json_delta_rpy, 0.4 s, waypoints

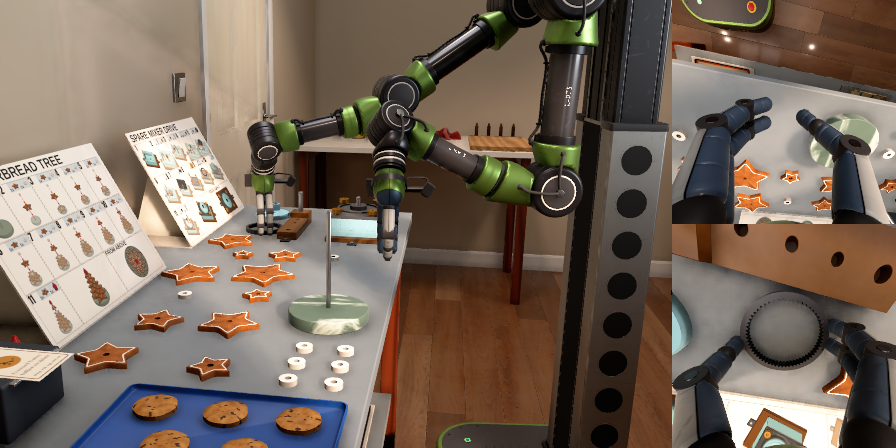R 711 -133 866, 0 0 -100, -23 97 0, 89, tips 0 -53 146, 12 54 147, -12 53 147. L 404 325 942, 0 0 -100, 1 100 0, 27, tips 0 22 146, 12 -21 146, -12 -21 146. Base. Camera 445 1555 1302, 4 -97 -25, -100 -5 1

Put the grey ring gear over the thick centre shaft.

{"right": {"position": {"x": -0.4, "y": -0.5, "z": 4.6}, "rotation": {"roll": -0.4, "pitch": 0.0, "yaw": 0.0}, "grip": 0.59, "thumb": {"thumb_x": 0.0, "thumb_y": 10.3, "thumb_z": 0.0}, "index": {"index_x": 0.0, "index_y": -10.7, "index_z": 0.7}, "middle": {"middle_x": 0.0, "middle_y": -11.6, "middle_z": 0.0}}, "left": {"position": {"x": 0.2, "y": -0.1, "z": 0.0}, "thumb": {"thumb_x": 0.0, "thumb_y": 0.0, "thumb_z": -0.2}, "index": {"index_x": 0.0, "index_y": -0.3, "index_z": 0.2}, "middle": {"middle_x": 0.0, "middle_y": 0.3, "middle_z": 0.1}}, "base": {"forward": -0.1, "left": -0.1, "turn_left": 0.0}}
